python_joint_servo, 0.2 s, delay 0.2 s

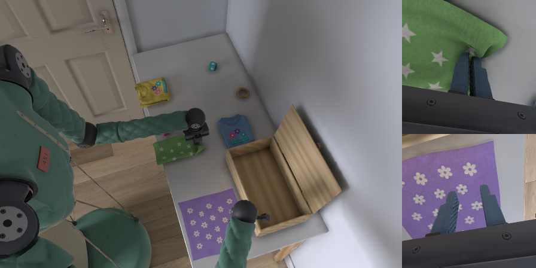R joints 52 50 -80 104 -119 77 -125, 681 -265 870, 0 0 -100, 0 -100 0, 31. L joints 6 9 -13 102 10 -104 105, 645 199 794, 1 0 -100, 100 1 1, 5. Torso joints 891. Base. Camera 451 -537 2155, 14 49 -86, 96 -29 -1
right.servo_j([0.902, 0.880, -1.392, 1.811, -2.071, 1.336, -2.188])
right.gripper.move(0.031)
left.servo_j([0.100, 0.154, -0.221, 1.775, 0.175, -1.822, 1.831])
left.gripper.move(0.005)
torso.move(0.891)
base.move(0.000, 0.000, 0.000)

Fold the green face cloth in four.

left.servo_j([0.097, 0.155, -0.222, 1.774, 0.173, -1.824, 1.831])
left.gripper.move(0.006)
